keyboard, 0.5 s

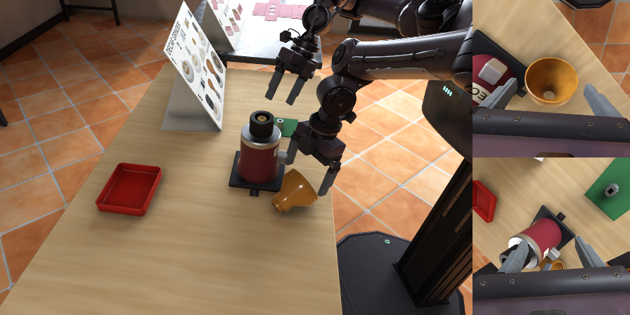R 129 471 773, -37 88 -30, 74 47 48, 76. L 177 554 564, -15 98 -9, 52 0 -85, 110. Base. Camera 641, 1 67 75, 100 -2 0

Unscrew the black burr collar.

L> a5 f38 s4
